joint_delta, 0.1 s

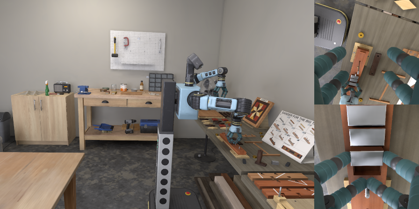R joints 93 32 -113 109 -94 68 -104, 410 -89 55, 0 0 -100, 100 1 0, 35, tips 19 -25 131, 19 26 131, -19 6 126, -19 -7 126. L joints 124 63 -94 114 115 -107 -109, 389 253 348, 0 0 -100, 96 29 0, 51, tips 19 33 131, 19 -34 131, -19 -33 131, -19 33 131. Torso joints 679. Base. Camera -283 -1612 660, 6 98 -21, 100 -5 4

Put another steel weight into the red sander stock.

R500500500500501500499505t500496500i500504500m500504500r500496500 L500500500500500500500499t500500500i500500500m500500500r500500500 B500500500
